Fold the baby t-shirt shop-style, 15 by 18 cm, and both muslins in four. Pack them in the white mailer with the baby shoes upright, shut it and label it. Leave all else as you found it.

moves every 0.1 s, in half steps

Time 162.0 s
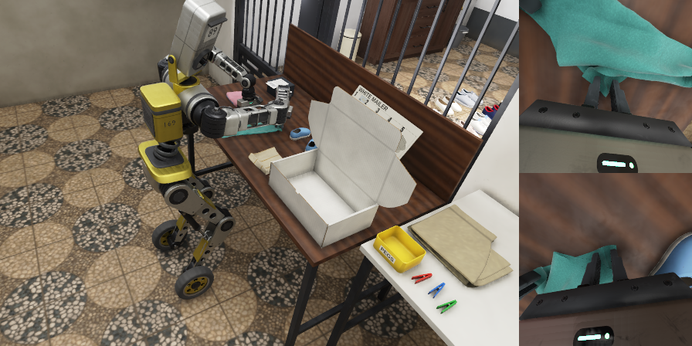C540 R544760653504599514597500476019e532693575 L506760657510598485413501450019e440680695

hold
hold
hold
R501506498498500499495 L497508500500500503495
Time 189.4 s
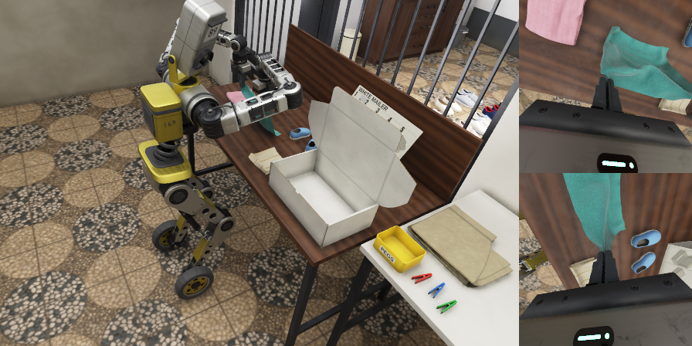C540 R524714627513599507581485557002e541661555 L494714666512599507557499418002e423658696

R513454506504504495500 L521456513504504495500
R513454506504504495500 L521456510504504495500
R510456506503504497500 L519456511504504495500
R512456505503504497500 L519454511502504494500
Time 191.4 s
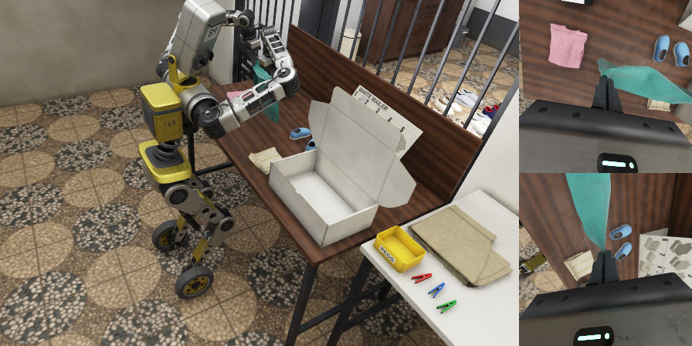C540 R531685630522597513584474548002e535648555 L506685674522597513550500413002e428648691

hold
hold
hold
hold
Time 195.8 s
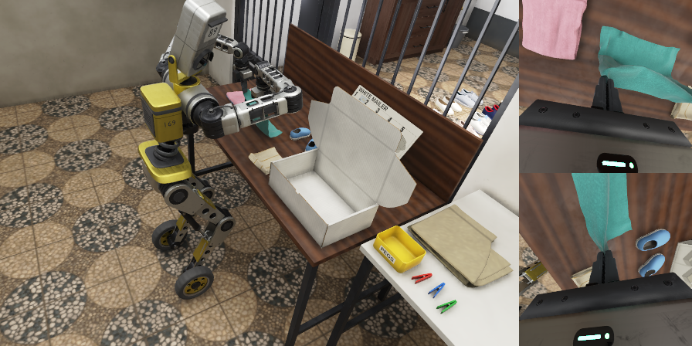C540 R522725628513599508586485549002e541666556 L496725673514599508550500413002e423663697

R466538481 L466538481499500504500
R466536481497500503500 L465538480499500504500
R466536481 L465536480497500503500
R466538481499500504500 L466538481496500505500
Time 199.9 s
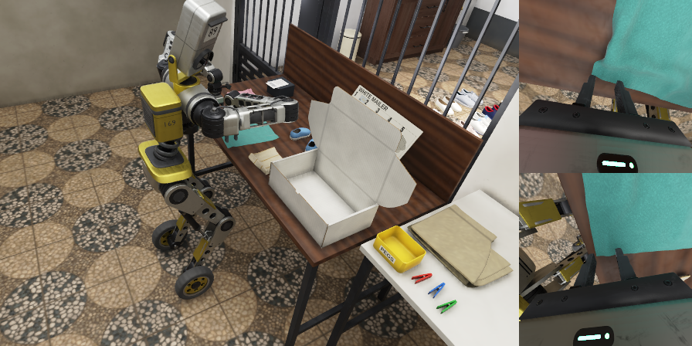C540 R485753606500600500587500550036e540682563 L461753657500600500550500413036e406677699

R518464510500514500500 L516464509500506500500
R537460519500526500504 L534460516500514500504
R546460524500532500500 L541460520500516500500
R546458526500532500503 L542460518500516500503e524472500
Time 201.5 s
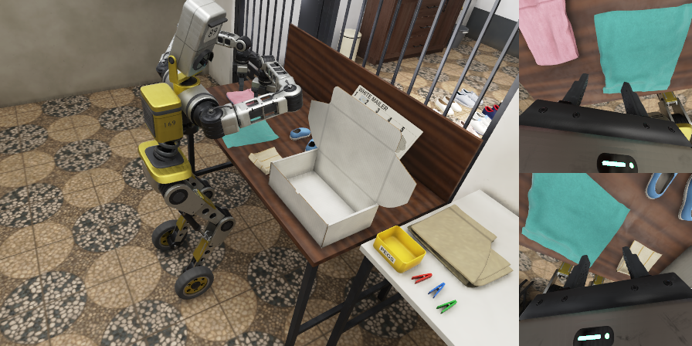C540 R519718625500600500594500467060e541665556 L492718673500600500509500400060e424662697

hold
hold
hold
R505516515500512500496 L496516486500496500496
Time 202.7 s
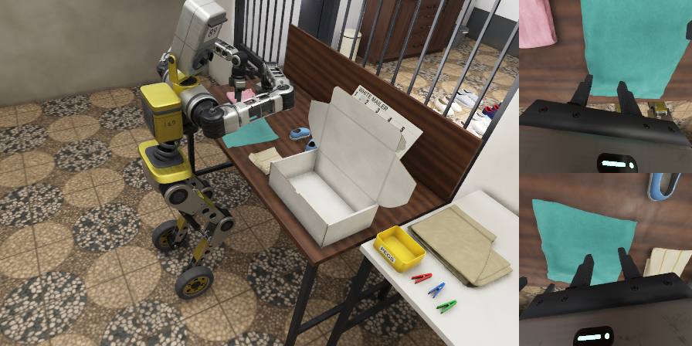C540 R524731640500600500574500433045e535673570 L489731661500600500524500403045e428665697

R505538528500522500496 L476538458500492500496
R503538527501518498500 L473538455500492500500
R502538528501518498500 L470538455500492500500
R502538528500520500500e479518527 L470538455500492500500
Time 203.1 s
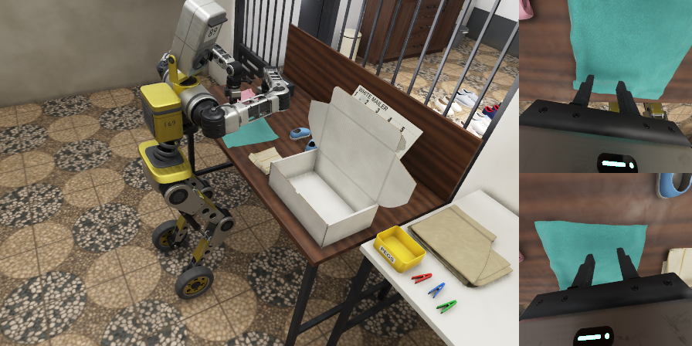C540 R525740647500600500562500422041e532678576 L484740651499600500531500405041e431668697

R503538527500520500497e478516529 L473538455498492499497
R503538527500520500500 L473538455498492499500
R503538527500520500500 L471538454500494500500
R503538527501518498500 L470538455500494500500e535518490
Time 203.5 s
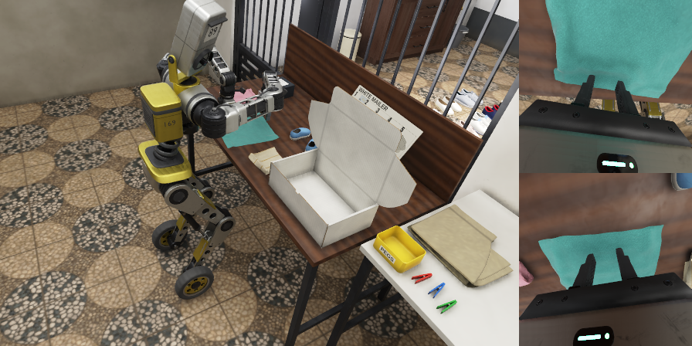C540 R525748653500600499549499413038e526683583 L477748641500600500536500407038e437672696

R503538527501518498500 L473536458500492500500e535520490
R501532517 L483532474e526520491
R500526506500504500497 L494528492500498500497e513514498
R502524501500500500497 L500524500
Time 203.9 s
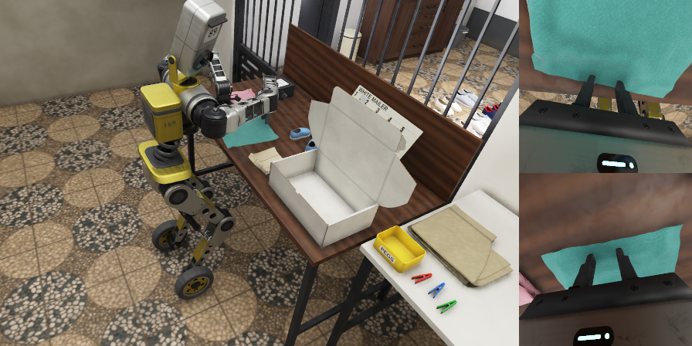C540 R526756657500600499539499408035e521688587 L473756634500600500540500408035e443675694

R500524500 L502522501
R500518500 L500518500
R500510500 L500510500
R500508500 L500508500
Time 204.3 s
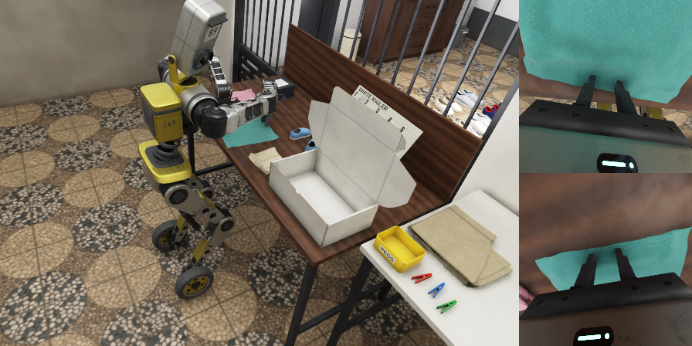C540 R526760657500600499540499408035e520690587 L473760634500600500540500408035e444678694

R500508500 L500508500
hold
hold
hold
R500504500500500500496 L500506500499500502495
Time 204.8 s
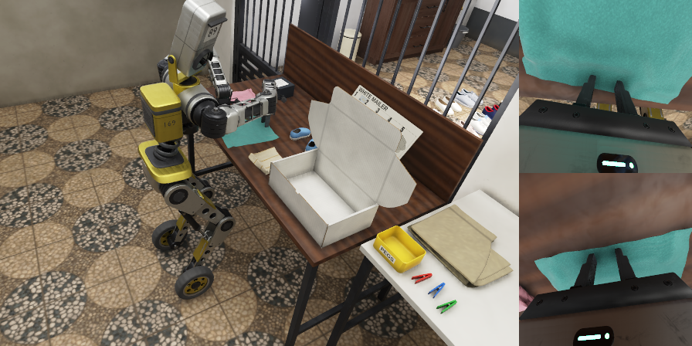C540 R526761657500600500540500408035e520690587 L473761634500600500540500408035e444678694

hold
hold
hold
R501504498500500500494 L500506500500500500495
hold
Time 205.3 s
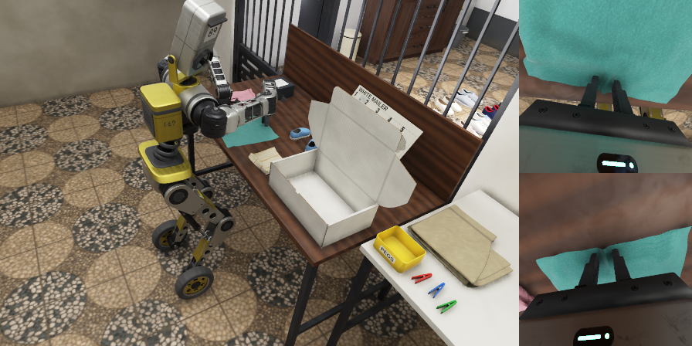C540 R526761657500600500540500408025e521690587 L473761634500600500540500408026e444678694

hold
hold
R500504500499500502495 L499506502500500500494
hold
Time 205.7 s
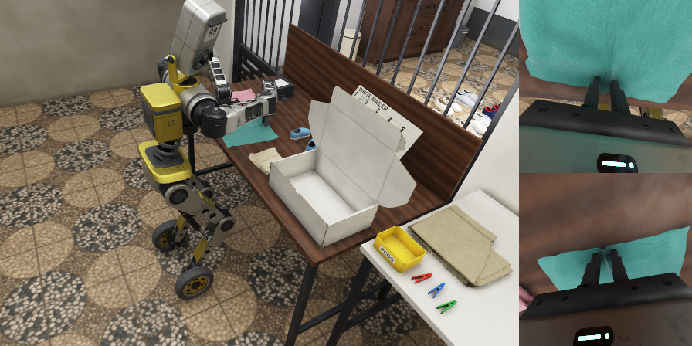C540 R526761657500600500540500408020e521690587 L473761634500600500540500408020e444678694

hold
hold
R500504500500500500495 L499506502500500500495
hold
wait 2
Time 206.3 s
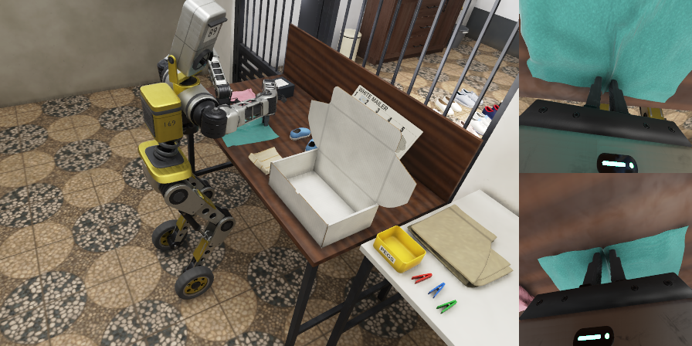C540 R526761657500600500540500408015e521690587 L473761634500600500540500408015e443678694

R500504500500500500495 L500506500499500502495
hold
hold
hold
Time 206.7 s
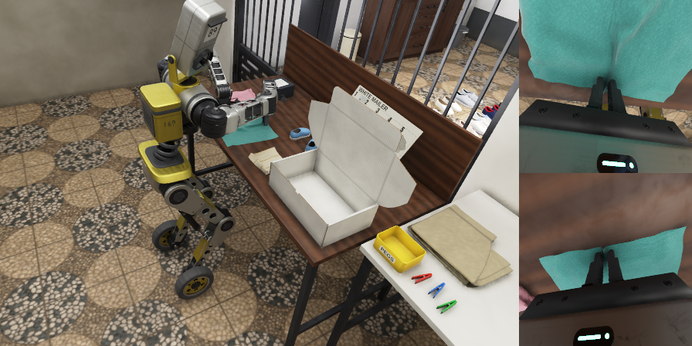C540 R526761657500600500540500408010e521690587 L473761634500600500540500408010e443678694

R500504500500500500497 L500506500500500500497
hold
hold
hold
R500504500499500502495 L499506502500500500495
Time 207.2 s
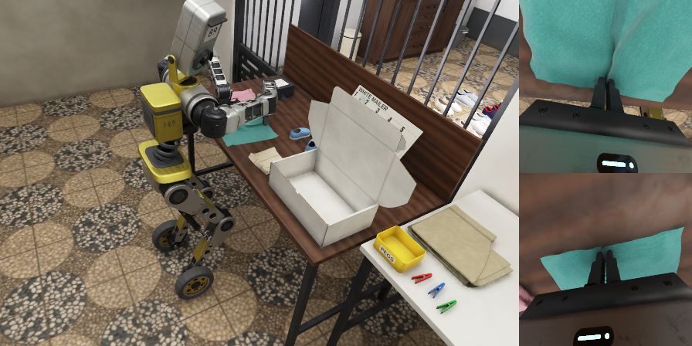C540 R526761657500600500540500408005e521690587 L473761634500600500540500408005e444678694

hold
hold
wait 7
R500484500 L499484502
R500462500 L499464502
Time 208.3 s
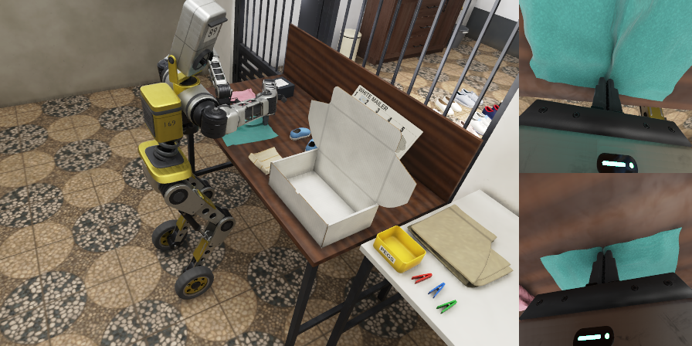C540 R526760657500600500540500408002e521690587 L473759634500600500540500408002e443677694

R500450500 L500452500
R498450499 L500450500
R497452503500498500500 L502452501500498500500
R496454507500496500500 L501454498500494500500e491468498
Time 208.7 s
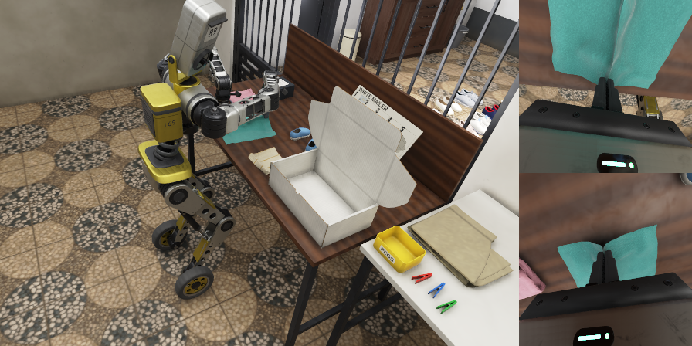C540 R526750657500600500540500408002e522684586 L473750634500600500540500408002e440671695

R495456509500494500500e491472508 L501456498500494500500e493468496
R495456509500494500500 L501456498500494500500
R495456509500494500500 L498458499500494500500
R495458509500494500500 L498458499499494502500
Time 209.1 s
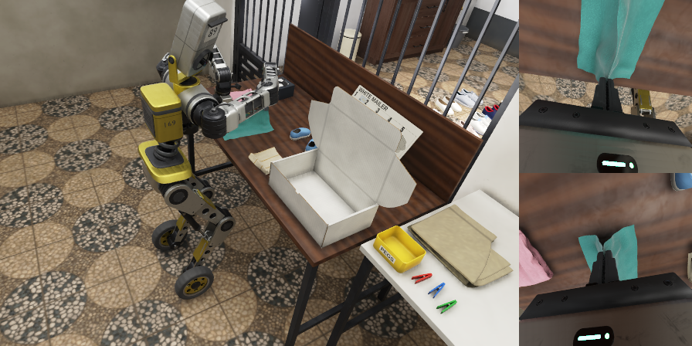C540 R525739660500600500544500410002e521678588 L473739634500600500545500410002e438665694

R495456509500494500500 L501456498499494502500
R495456509500494500500 L501456498500494500500
R495456509500494500500 L501456498500494500500
R495460509500494500500 L501460498500494500500
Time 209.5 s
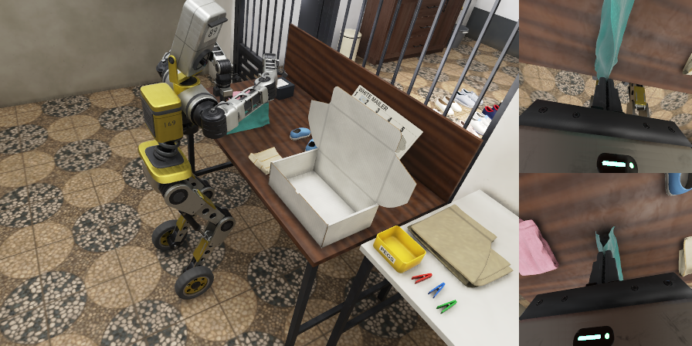C540 R524729662500600500548500412002e518674589 L473729633500600500548500413002e435661694

R498476506 L500476500
L500492500
R500500500
hold
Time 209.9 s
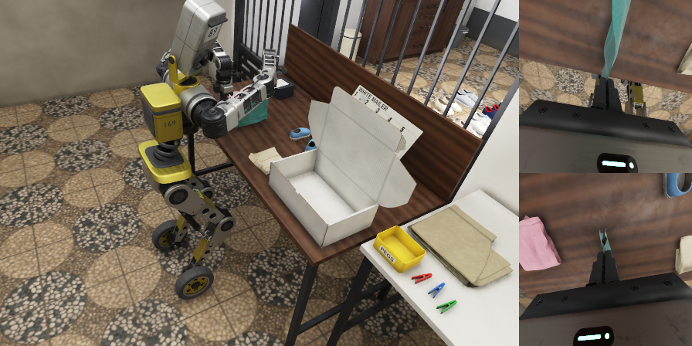C540 R523726662500600500550500413002e516673590 L473726633500600500550500413002e435659694

hold
hold
hold
hold
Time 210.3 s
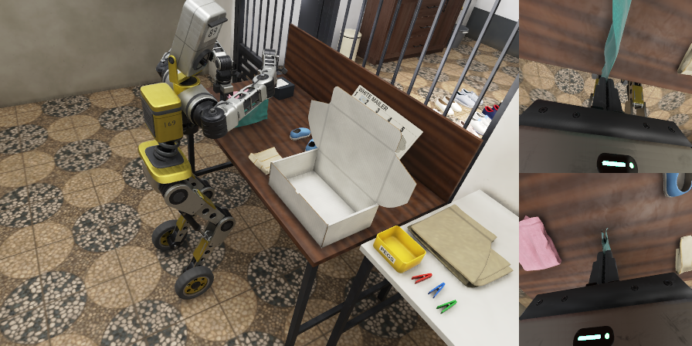C540 R523726662500600500550500413002e517673590 L473726633500600500550500413002e435659694

hold
hold
hold
hold
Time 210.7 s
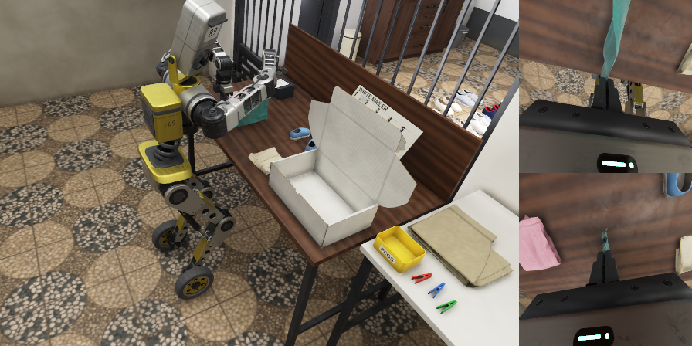C540 R523726662500600500550500413002e517673590 L473726633500600500550500413002e435659694

hold
hold
hold
L494500498
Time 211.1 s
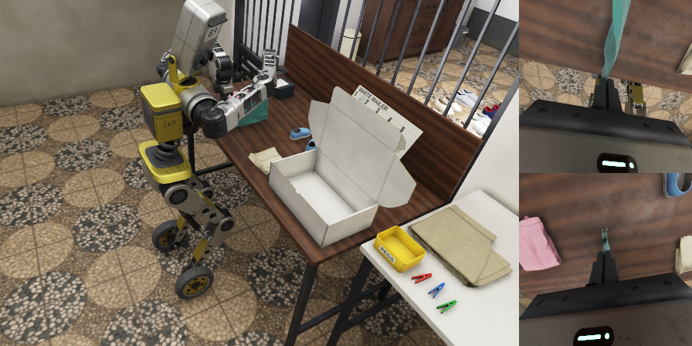C540 R523726662500600500550500413002e517673590 L473726633500600500550500413002e435659694

R500502500 L490502494
R503510497 L494510492
R502520494 L499520492
R504526493 L504526493
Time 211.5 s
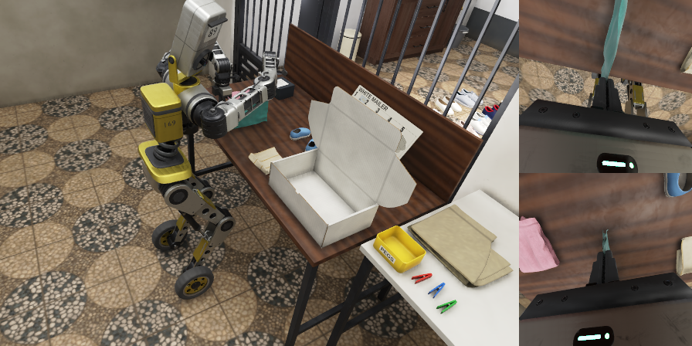C540 R524728662500600500549500413002e518674590 L472728632500600500550500413002e436660693

R504526493500498500500 L504526493e521502491
R508524488503498503500 L508524488506500502500e539496486
R510522482509500505500 L512520484509500505500
R513520479510500506500e543500460 L511520481510500506500
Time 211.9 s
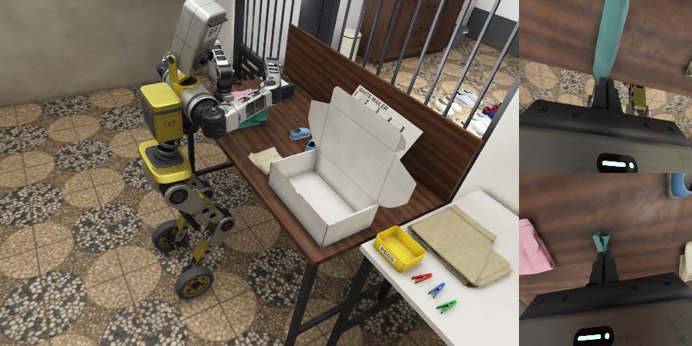C540 R525734658498600504550505414002e523676585 L474734629497600504550505413002e444660690

R511520481510500506500e538506462 L511520481510500506500
R510520482510500506500e536514462 L509522481509500505500
R511522481510500506500e533512462 L511522481510500504500
R513522479510500506500 L513522479512500505500
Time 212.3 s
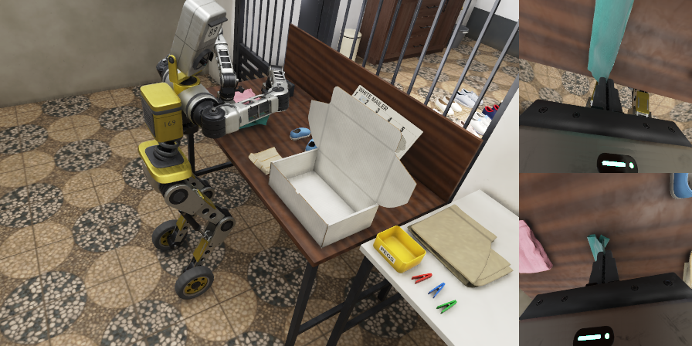C540 R528738655494599511550513414002e531678577 L476738625494599511549513414002e457660683

R511524478512500508500 L512524476512500508500
R512526476512500508500 L512526476512500508500
R512524476512500508500 L514524478512500505500
R514524478513500506500 L512524476512500505500
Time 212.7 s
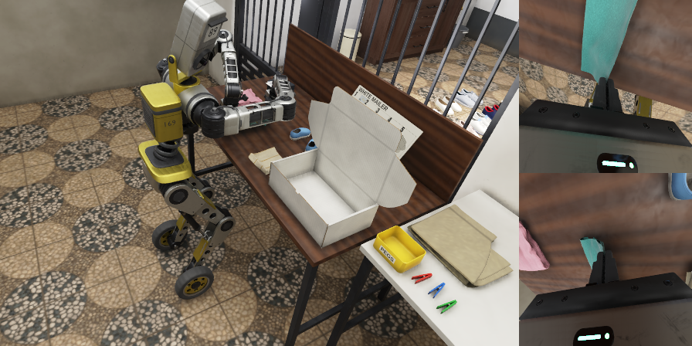C540 R531744649487597521548525416002e538682567 L479744619488597521548524416002e469663674

R514526478513500506500 L512524476512500508500
R512526476512500508500 L512524476512498508500
R512524476512500508500 L512526476510500506500
R514524478512500508500 L514526478512500505500
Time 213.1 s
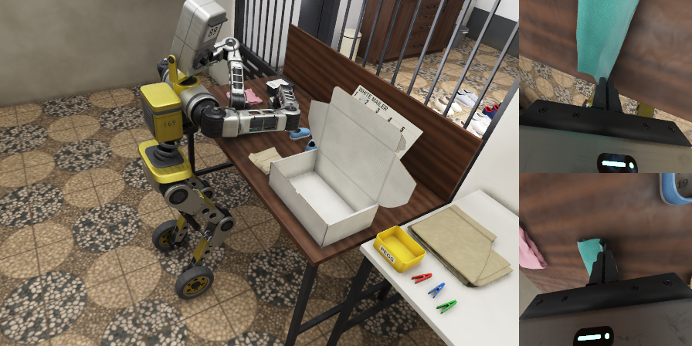C540 R534750644482594530547535419002e542688557 L482750614483594530547534419002e478667663

R514524478510500506500 L514524478513500506500
R514524475510500506500 L512524476512500508500
R514524475513500506500 L512524476510500506500
R514522478513500506500 L512520476510500506500
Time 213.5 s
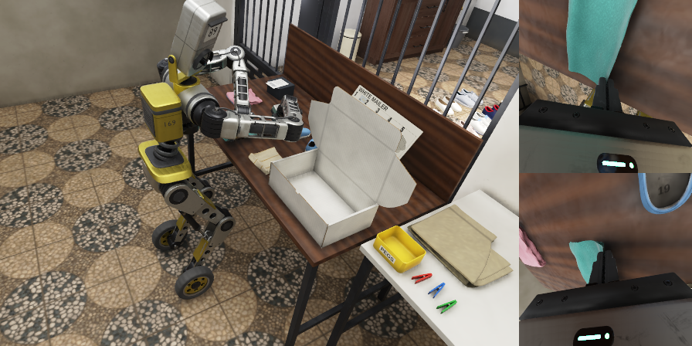C540 R536754639479590537545543422002e545693548 L485754610478590537545543422002e484672652

R513518479512500508500 L512518476512500508500
R512516476512500508500 L514518478513500506500
R511516478510500506500 L513516479512500505500
R506510487507500504500 L506508487
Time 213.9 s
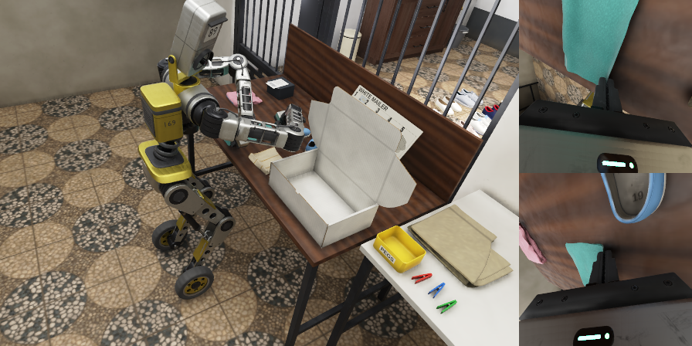C540 R539758634474585545542552426002e545698539 L488758604474585546543553426002e488677642

R503504497 L501502496502502501500
hold
L502500501500500500500
hold
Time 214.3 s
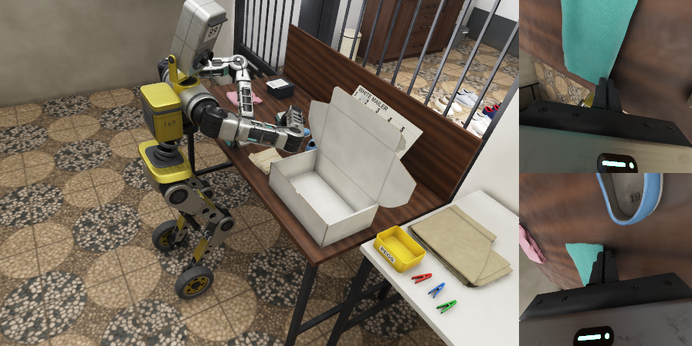C540 R539759634473585546542553427002e545699538 L488759604474585546542553426002e488677641

L500500500
R500498500500500500510 L500500500500500500510
R500498500500500500506 L500500500500500500506
R500500500
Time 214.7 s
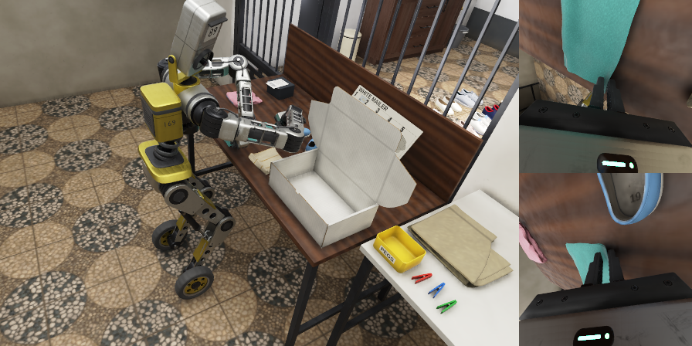C540 R539759634473585546542553427006e545699538 L488759604474585546542553426006e488677641

hold
R500500500500500500505 L500500500500500500505
R500500500
R500500500500500500505 L500500500500500500506
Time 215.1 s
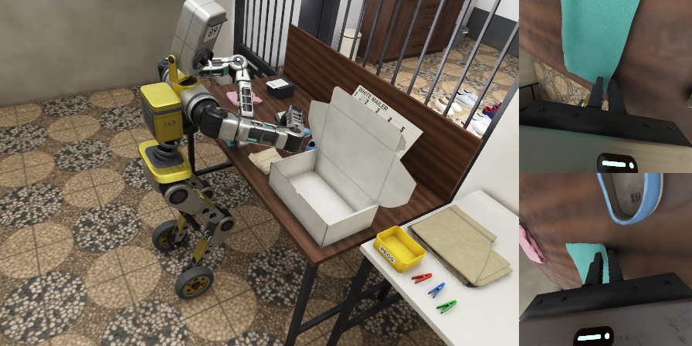C540 R539759634473585546542553427016e545699538 L488758604474585546542553426016e488677641

hold
hold
R502500494498500499500 L502500494
R509498487497500497500e504488495 L509498487497500497500
R511496481494500498500 L511498481494500498500
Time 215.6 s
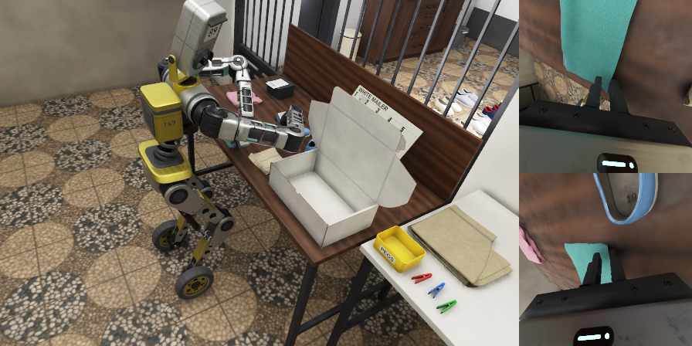C540 R540758633474586545543552426016e545698538 L488758603474586545543552426016e488677640

R509496481494500498503 L510496482494500498503
R509496481494500498500 L509496481494500498500
R510494482494500498505 L510496482495500496505
R508484488488500492500 L508486488488500492500
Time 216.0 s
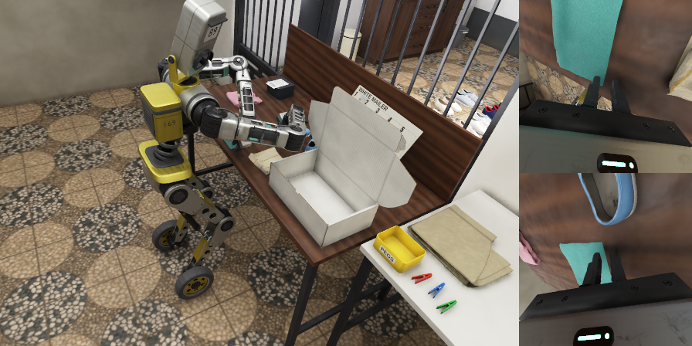C540 R542757629476588542544548424016e546696536 L490758599476588542544548424021e488677639

R504470495481500489508 L504468495479500487503
R499458502475500486500 L500458500475500486500
R500458500473500485500 L500456500475500486500
R494464495481488486500 L500464516479510490500
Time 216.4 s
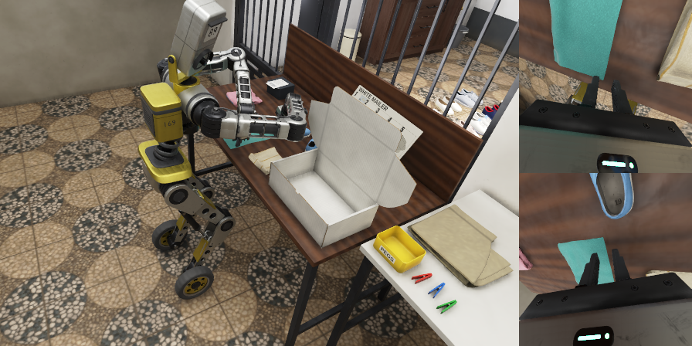C540 R543749628485596526548529417024e546687543 L491749598486596526548529417024e485671650

R486474488489474491504 L499476541486524498504
R480482483495466493500e501480498 L498482554490534502500
R480484483498464493500 L498482557493536502500
R480484483497464492500 L498482557494536500500
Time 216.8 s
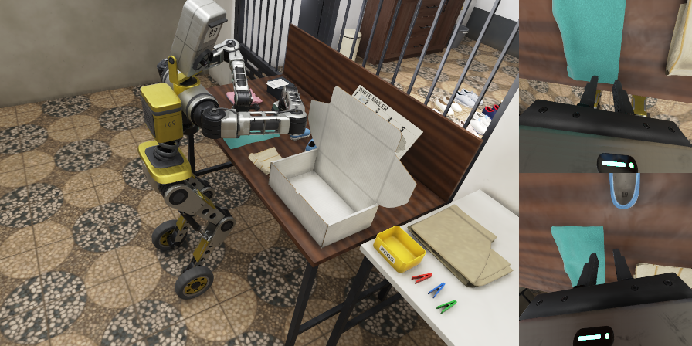C540 R539745625487598518567521429028e546682543 L491744609491598519528521406028e477668664

R481482486495466493503 L498484557492534501503
R481482486495466493500 L498484557492534501500
R480482483495464493500 L500482555493536502500
R480482483497464495500 L498482554493536502500
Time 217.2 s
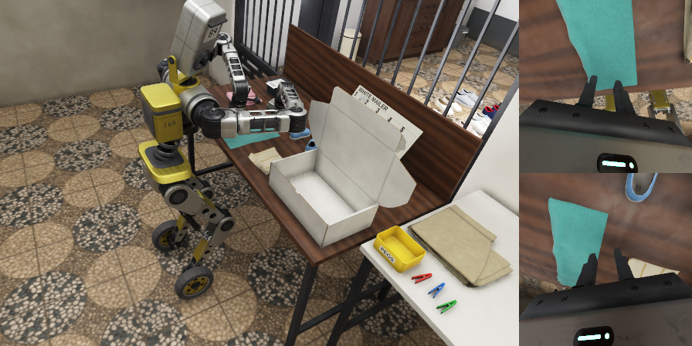C540 R536741622489599512583516446031e546680543 L490741620495599516505516401031e467666677

R482484484497466495504 L498484554493536502504
R482484484497466492500 L498484557492536501500
R480482483497464492500e499478502 L498482557492534501500
R480482483495464493500 L497482556494534500500
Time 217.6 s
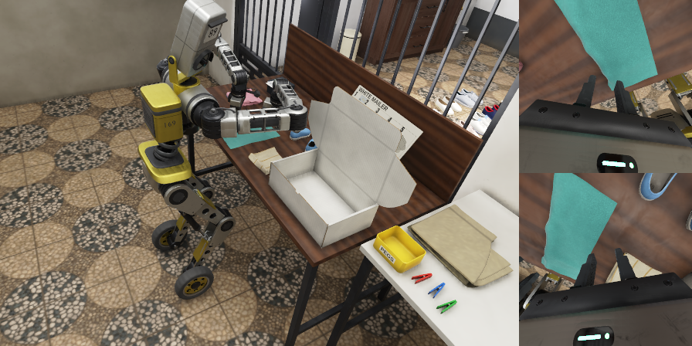C540 R531737618492599506596509473035e546677543 L490737633499600509475509403035e453666688

R482482484495466493503 L497482556494536500503
R482482484497466492500 L497484556493536502500
R482482484497464492500 L497482556492536501500
R482484484497464495500 L498482554492536501500
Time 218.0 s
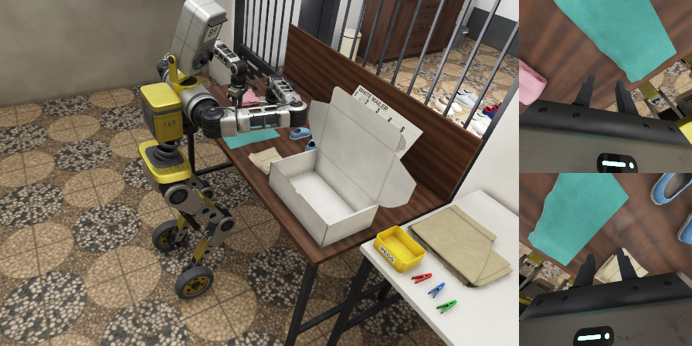C540 R527733614497600502600503500038e546673543 L489733646500600504450503413038e439668695

R483484486497466495500 L498482554493534502500
R488488490497476495500 L499488538496524502500e465498510
R495494496497490497503 L500496516497512500503
hold
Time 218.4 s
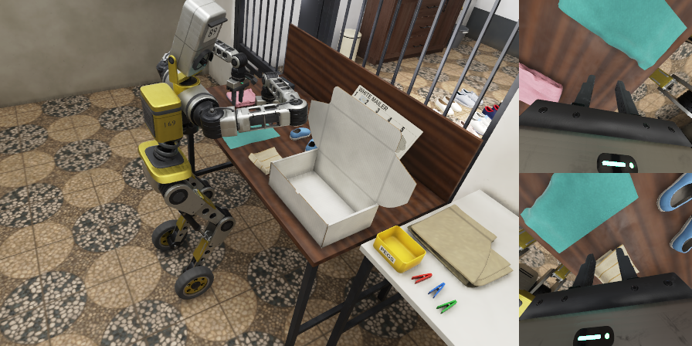C540 R524730612500600500598500518038e546672543 L489730654500600500436500423038e431668697

hold
hold
hold
R485530511506488502500 L515530486497512497500
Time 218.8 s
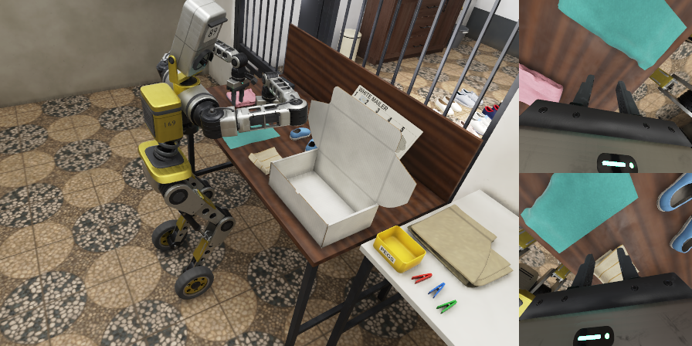C540 R524731612500600500598500518041e546672543 L489731653500600499435500424041e431668697

R470562522512474505500e503534505 L531562471492526493500
R468576525515470505500e501540511 L536574465489530491500
R468572525515470505500 L534572464488530490500
R465570525512470505500 L534572464489530491500
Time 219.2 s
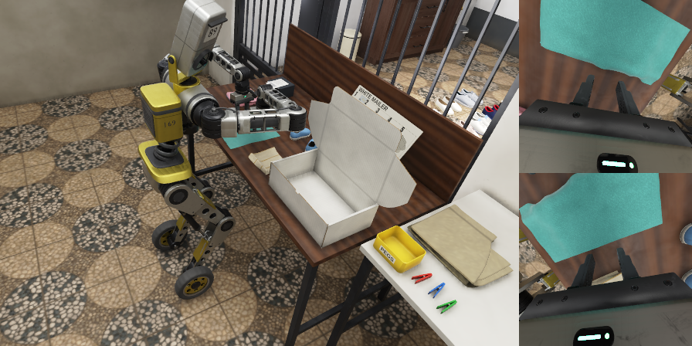C540 R517747618495599509591501540041e546680546 L497747646505599491419499441041e439676696

R468568522512472505500 L533568468489528491500
R481552513509482502500 L521550481492518493500
R493532505 L507530492
R499520502 L500522500501500498500e504504498
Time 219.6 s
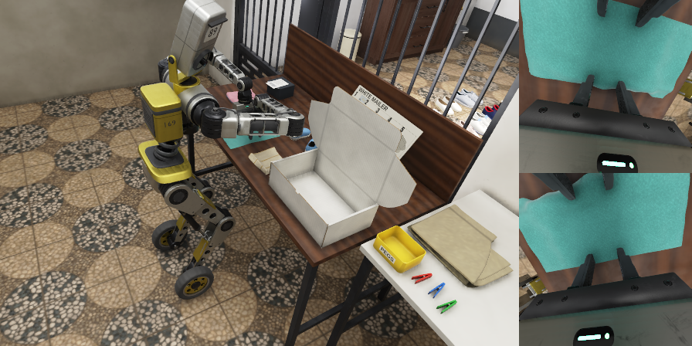C540 R513756620492599513586500550041e545688548 L501756642507599486413499451041e443683694

R500520500 L499520502
R501516498 L500514500
R501510498 L500512500
R500508500 L500508500
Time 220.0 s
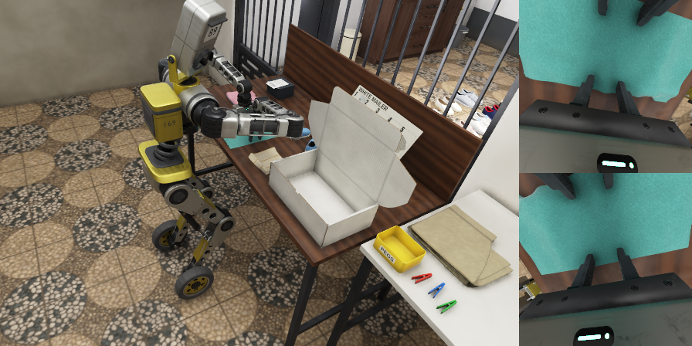C540 R513760620492599513587500550041e545690548 L501760642508599487413500450041e444684694

R500508500 L500506500
L500506500
hold
hold
R500504500500500500495 L498506499499500502496
